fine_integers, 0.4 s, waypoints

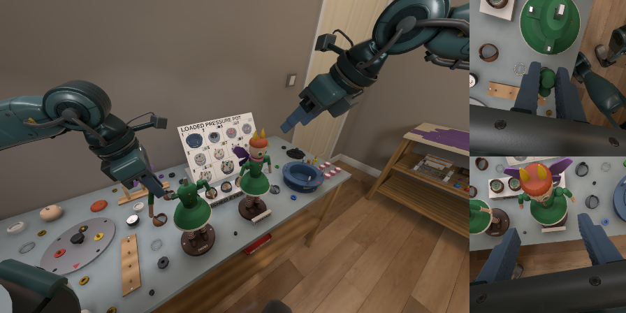R 495 -43 1153, 38 44 -81, 76 -65 0, 65. L 338 256 1024, 20 -19 -96, -70 -71 -1, 17. Base. Camera 116 20 1287, 82 19 -54, 22 -97 0
49496,-4295,115253,-25135,-11687,-8059,6511,33758,25622,102439,27915,-11466,3937,1749,0,0,0

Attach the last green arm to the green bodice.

49512,-4301,115246,-25134,-11686,-8058,6511,35964,23797,100692,28020,-11513,3440,49,-3,-31,2
